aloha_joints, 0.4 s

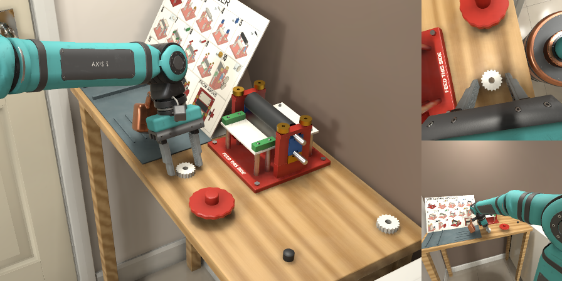R joints -11 -5 115 -22 77 -67, 570 14 13, -4 -37 -93, -99 11 0, 56. Base. Camera -31 -902 837, 49 66 -57, 81 -59 0
[-0.187, -0.084, 2.013, -0.380, 1.340, -1.164, 0.51, 0.000, 0.000, 0.000]

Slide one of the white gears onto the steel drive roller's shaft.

[-0.187, -0.083, 2.013, -0.379, 1.344, -1.156, 0.25, 0.000, 0.000, 0.000]
